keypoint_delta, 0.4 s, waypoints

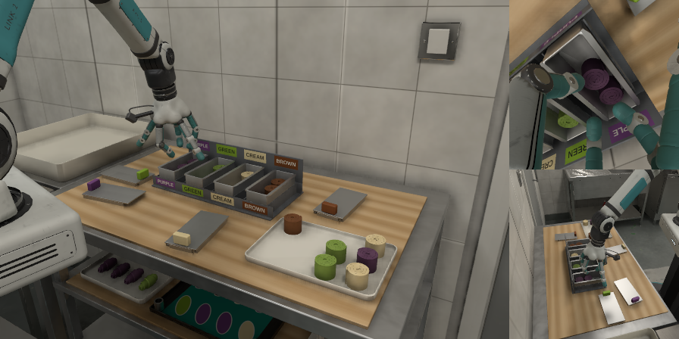R -215 381 1075, 10 98 16, 53 -19 83, 43, tips 0 -30 146, 110 -36 132, 17 24 147, -17 24 146, -109 -36 133. Base. Camera 492, -1 39 92, 100 2 0

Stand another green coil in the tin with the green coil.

R598498382491500488496505496t500498500i504499497m501501500r499502500l496499496 B500500500
